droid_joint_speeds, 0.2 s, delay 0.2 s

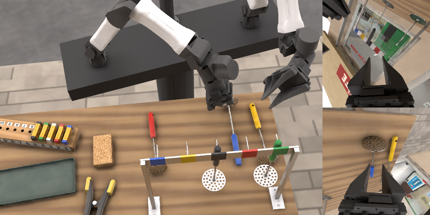R joints 45 34 83 35 94 60, 403 79 91, 39 28 -88, 20 90 37, 32. L joints 1 17 123 -53 43 40, 529 148 239, 67 -74 4, 60 51 -62, 32. Camera 1116 -246 1228, -55 8 -83, 26 96 -8

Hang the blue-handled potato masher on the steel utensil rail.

[0.00, 0.00, 0.00, 0.01, -0.02, 0.02, 0.57, 0.00, 0.00, 0.00, 0.00, 0.00, 0.00, 0.58]
